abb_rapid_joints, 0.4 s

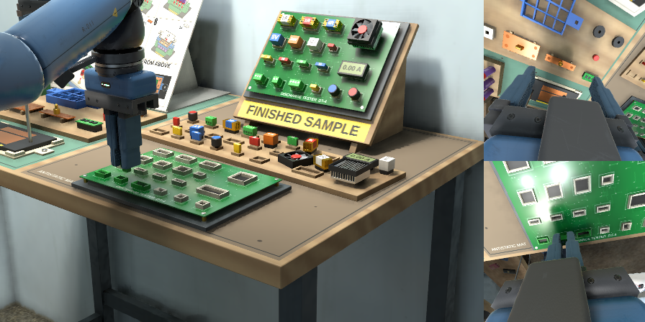R joints -11 -16 120 0 -105 16, 330 -169 873, 0 -1 -100, -10 -100 1, 11. L joints -5 16 101 0 -111 13, 532 174 957, 9 -1 -100, 14 -99 2, 94. Torso joints 747. Base. Camera -413 -874 1217, 78 53 -33, 56 -83 -2
T_ROB_R: MoveAbsJ [-10.9,-15.6,120.3,-0.3,-104.9,16.3], vmax, fine, tool0;
T_ROB_R: g_MoveTo 10.8;
T_ROB_L: MoveAbsJ [-5.3,15.6,100.7,-0.1,-111.3,13.3], vmax, fine, tool0;
T_ROB_L: g_MoveTo 94.0;
Set_torso [746.6];
Set_base [0.0,0.0,0.0];

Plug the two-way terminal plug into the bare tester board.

T_ROB_R: MoveAbsJ [-11.7,-16.6,120.9,-0.1,-104.5,17.2], vmax, fine, tool0;
T_ROB_R: g_MoveTo 0.0;
T_ROB_L: MoveAbsJ [-5.3,15.6,100.8,-0.1,-111.3,13.3], vmax, fine, tool0;
Set_base [0.0,-0.1,0.0];
